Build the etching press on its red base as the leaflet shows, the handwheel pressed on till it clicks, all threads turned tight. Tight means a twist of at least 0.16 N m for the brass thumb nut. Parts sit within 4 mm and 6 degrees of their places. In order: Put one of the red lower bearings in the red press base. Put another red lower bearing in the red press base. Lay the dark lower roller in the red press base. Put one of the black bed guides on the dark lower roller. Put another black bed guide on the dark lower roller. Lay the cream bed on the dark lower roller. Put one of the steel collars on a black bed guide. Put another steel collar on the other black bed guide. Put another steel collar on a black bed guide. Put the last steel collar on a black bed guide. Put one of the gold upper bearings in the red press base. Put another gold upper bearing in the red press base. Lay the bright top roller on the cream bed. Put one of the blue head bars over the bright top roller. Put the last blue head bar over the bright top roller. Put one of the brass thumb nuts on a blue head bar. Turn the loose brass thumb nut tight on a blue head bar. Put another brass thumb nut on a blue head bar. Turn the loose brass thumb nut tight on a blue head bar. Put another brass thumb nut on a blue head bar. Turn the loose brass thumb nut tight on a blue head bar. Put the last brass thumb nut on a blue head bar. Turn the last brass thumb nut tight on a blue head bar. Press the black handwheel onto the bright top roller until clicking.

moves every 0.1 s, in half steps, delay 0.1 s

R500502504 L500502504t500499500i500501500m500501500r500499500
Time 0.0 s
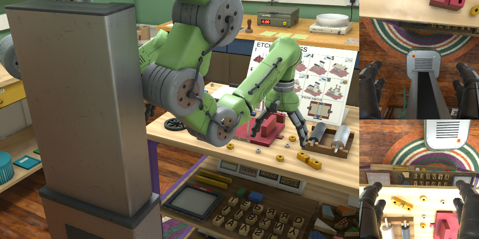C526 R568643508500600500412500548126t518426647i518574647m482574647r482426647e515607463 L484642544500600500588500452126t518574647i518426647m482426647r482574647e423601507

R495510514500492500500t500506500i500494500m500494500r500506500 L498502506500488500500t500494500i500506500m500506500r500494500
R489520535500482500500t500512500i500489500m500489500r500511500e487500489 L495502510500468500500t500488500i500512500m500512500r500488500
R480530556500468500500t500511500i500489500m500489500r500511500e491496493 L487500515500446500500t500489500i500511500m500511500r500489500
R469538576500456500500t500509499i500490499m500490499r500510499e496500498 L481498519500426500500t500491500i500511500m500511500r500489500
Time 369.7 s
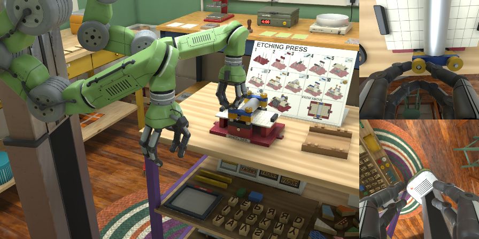C526 R485631466500600500419500441048t518468646i518532647m482532646r482468647e416595481 L539646574493599490575499434018t518516647i518482646m482496643r482506643e469590578

L497506514500612500500e492498495
L501506516500612500500e489494493
L503506516500604500500m500515492
L505506510500566500500
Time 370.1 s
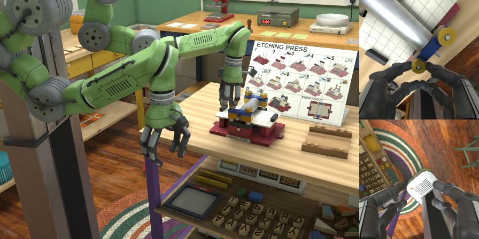C526 R485631466500600500419500441048t518468646i518532647m482532646r482468647e416595481 L537646577489599499502499400018t518516647i518482646m482496643r482506643e470589577

L504506504500524500500
hold
L504506500500500502500
hold
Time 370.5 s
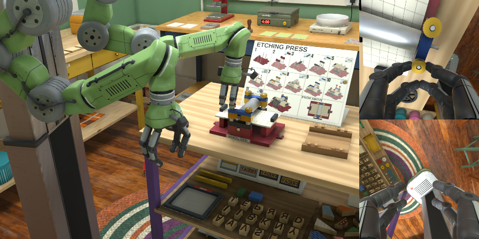C526 R485631466500600500419500441048t518468646i518532647m482532646r482468647e416595481 L537646579489599503472499404018t518516647i518482646m482496643r482506643e470588577

hold
L504506502500498500500t501485494i499522491m500511494r500488494
L504506502500494500500t500495498i500508498m500504498r500496498
L504506500500482500500t500501500i500499500m500499500r500501500
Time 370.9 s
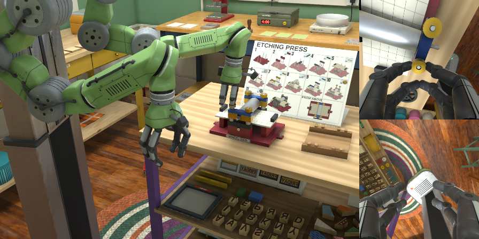C526 R485631466500600500419500441048t518468646i518532647m482532646r482468647e416595481 L537646579489599503473500404018t518516647i518482647m482496643r482506643e470588577

L504506498500464502500i500499500m500499500r500501500
L506506494500432502500t500501500i500499500m500499500r500501500
L507506489500404500500t500502500i500499500m500498500r500502500
L507504487500390500500t500505500i500495500m500492501r500508501
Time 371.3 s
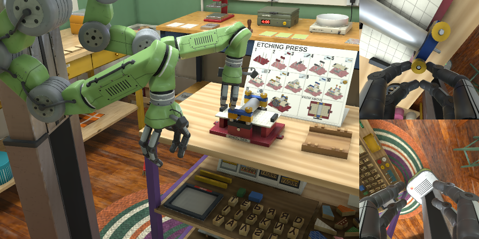C526 R485631466500600500419500441048t518468646i518532647m482532646r482468647e416595481 L537646577488599499502500400023t518519647i518479647m482494643r482508644e470590577

L509504489498388500500t500508499i500492499m500485502r500513502
L513504491498388500500t500505499i500494499m500485502r500513502
L515504491500388502500t500502500i500499500m500489502r500509502
L518504493500390502500r500505501
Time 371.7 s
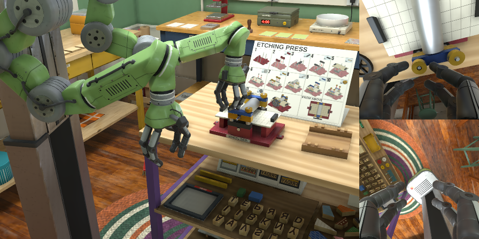C526 R485631466500600500419500441048t518468646i518532647m482532646r482468647e416595481 L539646574493599490575499434037t518526646i518473646m482481645r482520645e470596578

L518504497500390500500m500497501
L518504503500388500500r500502500
L518506505500388500500
L519504507498388502500m500499500
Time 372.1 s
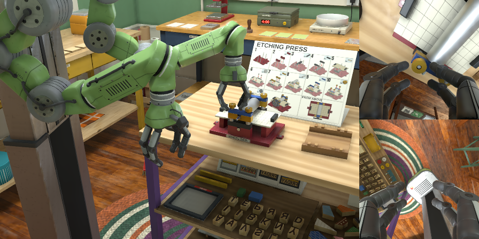C526 R485631466500600500419500441048t518468646i518532647m482532646r482468647e416595481 L542646573502599488599500512035t518525647i518474647m482476646r482524646e468602578

L517504509498388502500
L515506513500388500500
L511506515500388500500
L507504516500388502500
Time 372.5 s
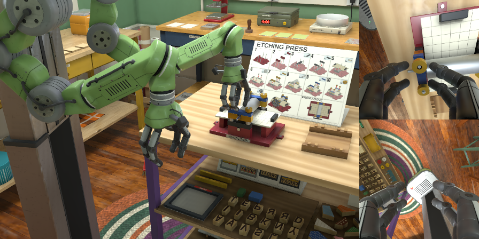C526 R485631466500600500419500441048t518468646i518532647m482532646r482468647e416595481 L545646575510599493558500582035t518525647i518474647m482475646r482525646e468608577

L505504516500390502500
L503504516500388500500
L501504516500388500500
L499506514500388502500
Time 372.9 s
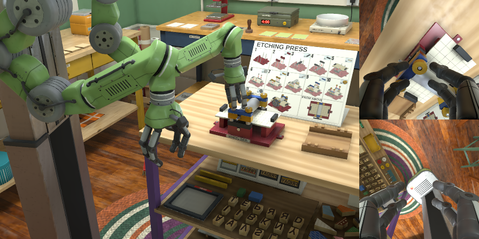C526 R485631466500600500419500441048t518468646i518532647m482532646r482468647e416595481 L546646579512599502478501597035t518525647i518474647m482475646r482525646e468610577

L495506512500388502500
L491506511500388500500
L491506509500388500500
L488506505498390502500
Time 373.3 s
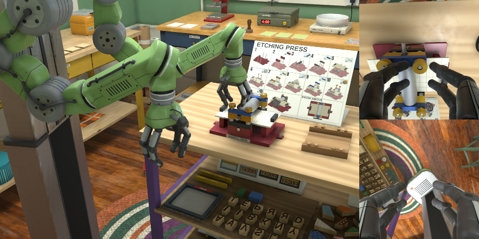C526 R485631466500600500419500441048t518468646i518532647m482532646r482468647e416595481 L544646581506599510412501548035t518525647i518474647m482475646r482525646e470611576

L488506503498390502500
L490506501500388502500
L492506497500396500500
L496506496500436500500
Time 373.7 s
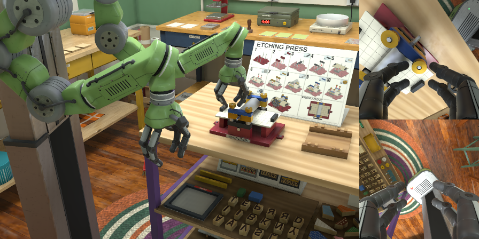C526 R485631466500600500419500441048t518468646i518532647m482532646r482468647e416595481 L540646582496599511406500467035t518525647i518474647m482475646r482525646e472610576

hold
hold
L504508502500500500500
hold
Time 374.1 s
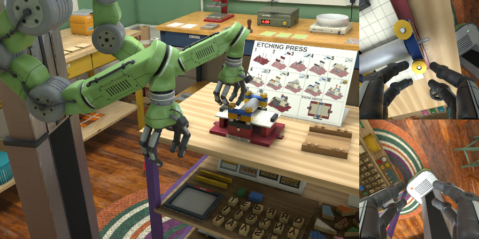C526 R485631466500600500419500441048t518468646i518532647m482532646r482468647e416595481 L539646581493599509419500442035t518525647i518474647m482475646r482525646e472608576

hold
L504506502500502502500t500497500i500503500m500502501r500498501
L504506504500508502500t500491500i500509500m500508501r500492501
Re490500503 L504506504500520500500t500488500i500513500m500512500r500488500e482488497
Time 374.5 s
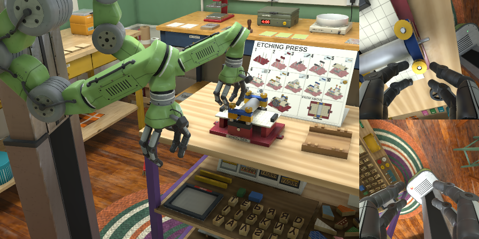C526 R485631466500600500419500441048t518468646i518532647m482532646r482468647e416595481 L539646581493599509419500442034t518525647i518475647m482475646r482525646e472608576

L508506505500536498500t500494500i500506500m500506500r500494500
L512506505500568500500t500494497i500509496m500509496r500491496
L516506505500598500500t500485493i500521490m500518491r500482491
L518506503500610500500t500478489i500531483m500528485r500472485
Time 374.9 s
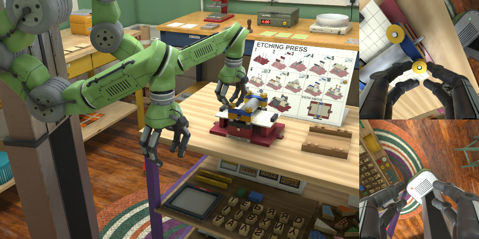C526 R485631466500600500419500441048t518468646i518532647m482532646r482468647e416596481 L540646582496599511405500469020t518518647i518482647m482485646r482515646e471607576

L520506501500612500500m500521489r500479489
L520504497500614498500t500476489i500532484m500519490r500481490
L518504493500614498500
L515504491500612500500t500477489
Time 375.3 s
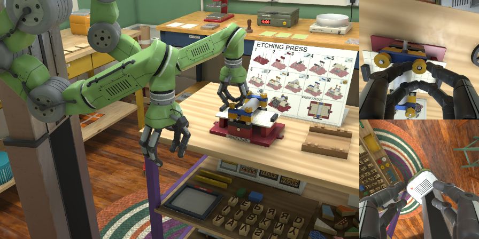C526 R485631466500600500419500441048t518468646i518532647m482532646r482468647e416596481 L543646582505599511409500540018t518517646i518483646m482495641r482505641e468607576

L513504489500612500500
L511504487500614500500
L507504485500614500500
L503504486498614500500
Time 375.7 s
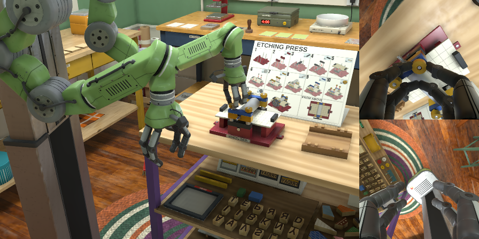C526 R485631466500600500419500441048t518468646i518532647m482532646r482468647e416596481 L546646579512599502481500598018t518517646i518483646m482495642r482505642e467605577

L501504486498614500500
L497504486500614498500
L493504488500614498500
L493504490500612500500
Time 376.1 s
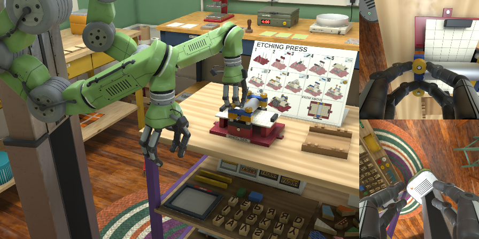C526 R485631466500600500419500441048t518468646i518532647m482532646r482468647e416596481 L545646575510599492562500579018t518517646i518483646m482495642r482505642e466603577

L492504495500614500500
L490504497500614500500
L488504501500614500500
L488504503500614500500
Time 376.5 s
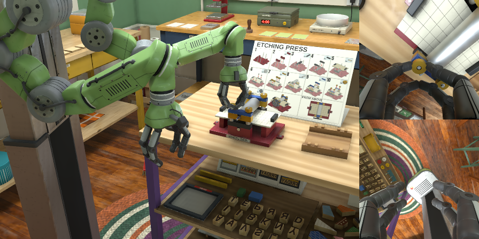C526 R485631466500600500419500441048t518468646i518532647m482532646r482468647e416596481 L542646574502599488599500516018t518516646i518483646m482495642r482505642e468598578

L490504507500614500500
L491504509500614500500
L493504513500614500500
L495504514500614500500
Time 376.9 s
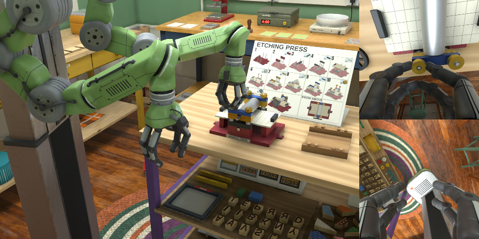C526 R485631466500600500419500441048t518468646i518532647m482532646r482468647e416596481 L539646575492599491570499428018t518516646i518483646m482495642r482505642e470592578

L499504516500614500500e489482493
L501504516500614500500
L505504516500606500500e483496493
L505504510500566500500
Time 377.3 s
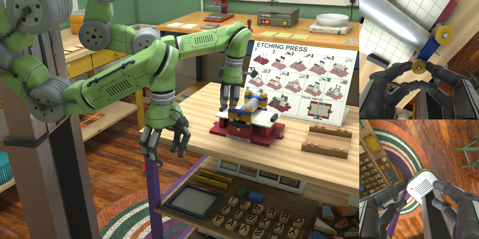C526 R485631466500600500419500441048t518468646i518532647m482532646r482468647e416596481 L537646578488599500492499400018t518516646i518483646m482495642r482505642e470588577

L504504504500524500500
hold
hold
hold
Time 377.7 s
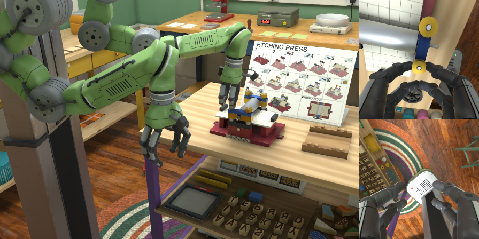C526 R485631466500600500419500441048t518468646i518532647m482532646r482468647e416596481 L538646579489599504463499407018t518516646i518483646m482495642r482505642e470588577

L504504502500500500500
Lt500488495i501517493m500510495r500490495
L504504502500496500500t500499500i500501500m500501500r500499500
L502504500500488500500t500501500i500499500m500499500r500501500
L502504498500474500500t500501500i500499500m500499500r500501500
L504506496500448500500t500502500i500499500m500498500r500502500
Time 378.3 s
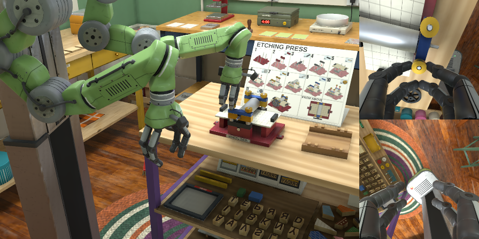C526 R485631466500600500419500441048t518468646i518532647m482532646r482468647e416596481 L538646579489599504467500406021t518518647i518481647m482493643r482507643e470589577

L503504492500416500500t500502500i500498500m500498500r500502500
L505504488498394500500t500508500i500493500m500488502r500512502
L509504487498388502500t500508500i500493500m500486503r500514503
L511506487500386502500t500504500i500496500m500487503r500513503
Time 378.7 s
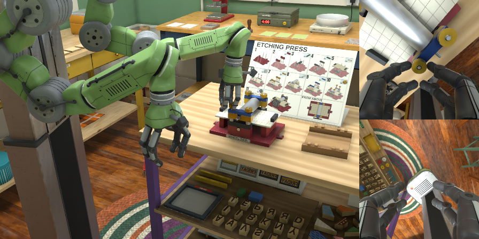C526 R485631466500600500419500441048t518468646i518532647m482532646r482468647e416596481 L538646577489599497523499403028t518522647i518478647m482489643r482511643e470592577

L513506489500386500500i500499500m500492502r500508502
L516504493500386500500i500501500r500505501
L518504497500386502500t500499500m500497501
L518504497498386500500
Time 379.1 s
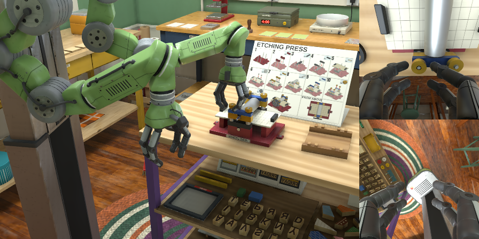C526 R485631466500600500419500441048t518468646i518532647m482532646r482468647e416596481 L540646574495599489589500454037t518526647i518474647m482476646r482524646e469598578

L518506501498386500500
L518504505500386502500
L517504509500386502500
L517506511500388500500
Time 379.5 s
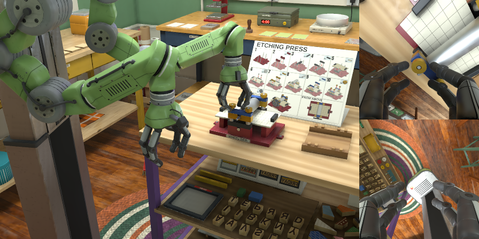C526 R485631466500600500419500441048t518468646i518532647m482532646r482468647e416596481 L543646574504599488593500537035t518526647i518474647m482475647r482524646e468605578

L515506513500388500500
L511504515500386500500
L507504516498386502500
L503506516498386502500
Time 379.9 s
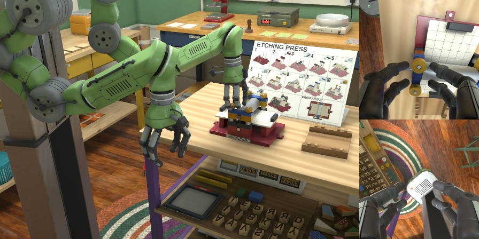C526 R485631466500600500419500441048t518468646i518532647m482532646r482468647e416596481 L546646576511599494544500590035t518526647i518474647m482475647r482525646e467609577

L501506516500386500500
L501504518502386500500
L499506516500386502500
L495506512500386502500
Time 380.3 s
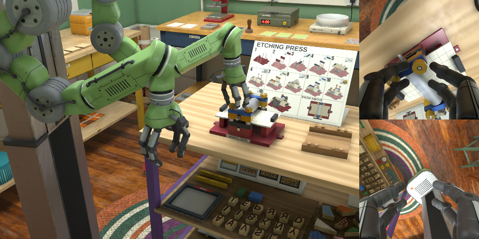C526 R485631466500600500419500441048t518468646i518532647m482532646r482468647e416596481 L545646580511599505452501587035t518526647i518474647m482474647r482525646e468611577

L491506509500386502500
L488506507500386500500
L486506503500386500500
L488506501498388500500
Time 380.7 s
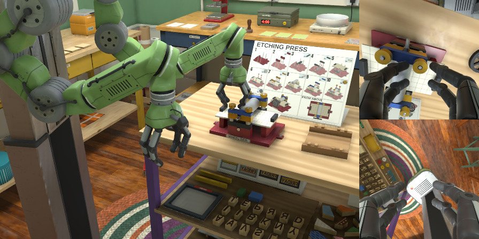C526 R485631466500600500419500441048t518468646i518532647m482532646r482468647e416596481 L543646582504599511405500531035t518526647i518474647m482474647r482525646e471612576

L490506499498388502500
L494508496500412502500
L500506498500458502500
L502506502500490500500
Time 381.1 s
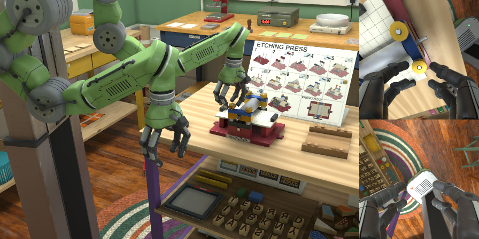C526 R485631466500600500419500441048t518468646i518532647m482532646r482468647e416596481 L539646581494599510416500445035t518526647i518474647m482474647r482525646e472609576

hold
L504506502
Lt500494500i500506500m500506500r500495501
L504508502500504500500t500488500i500512500m500512500r500489501
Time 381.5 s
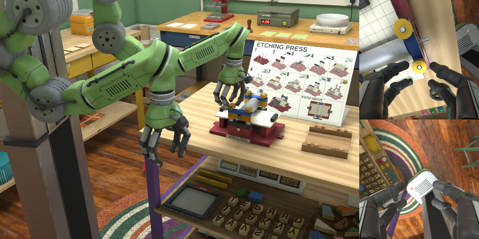C526 R485631466500600500419500441048t518468646i518532647m482532646r482468647e416596481 L539646581493599509419500441035t518526647i518474647m482474647r482525646e472608576

L504508502500512500500t500488500i500513500m500513500r500488500
L506506504500526500500t500497499i500506498m500505498r500495498
L510506505500552500500t500490494i500516492m500513493r500487493
L515508507500584500500t500482490i500528485m500522487r500478487
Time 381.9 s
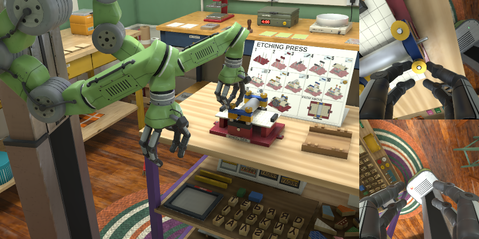C526 R485631466500600500419500441048t518468646i518532647m482532646r482468647e416596481 L539646581494599510415500447021t518518648i518481648m482485647r482515647e472608576

L518506505500606500500t500478489i500531483m500524486r500476486
L520504501500614500500t500477490i500531484m500518491r500482491
L518504497500614500500
L518504495500614500500
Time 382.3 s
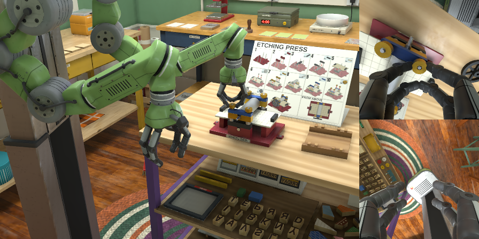C526 R485631466500600500419500441048t518468646i518532647m482532646r482468647e416596481 L542646582503599511402500520018t518517646i518483646m482495641r482506641e470609576

L517504491500612500500t500478490
L513504489500612500500
L511504487498614498500
L507504485498614498500
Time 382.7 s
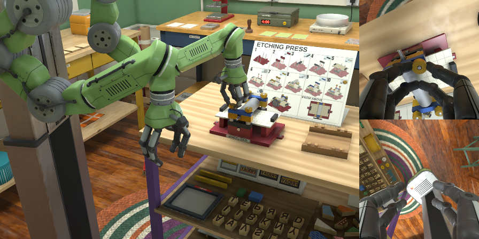C526 R485631466500600500419500441048t518468646i518532647m482532646r482468647e416596481 L545646580509599507442500581018t519517646i518483646m482495642r482505642e468608577

L505504486500614500500
L501504486500614500500
L497504486500614500500
L495504488500612500500
